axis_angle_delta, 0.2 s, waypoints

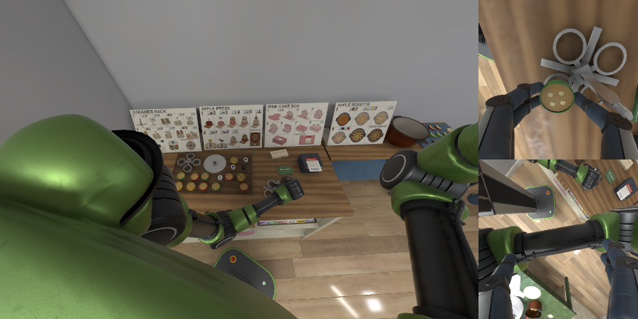R 274 -204 1500, 0 0 -100, 100 0 0, 126, tips 0 -75 146, 12 74 147, -12 74 147. L 535 37 854, 0 0 -100, 93 38 0, 43, tips 0 30 145, 12 -30 146, -12 -31 146. Base. Head 33 54. Camera 96 39 1706, 49 32 -81, 54 -84 0

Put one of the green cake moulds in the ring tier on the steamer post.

right position: 0.0 0.0 0.0; rotation: -0.65 -0.72 0.25 0.1
left position: 0.0 0.1 -0.6; gripper: 2.8; thumb: 0.0 -1.1 -0.3; index: 0.0 1.1 -0.2; middle: 0.0 1.1 -0.2
base: 0.0 0.0 0.0
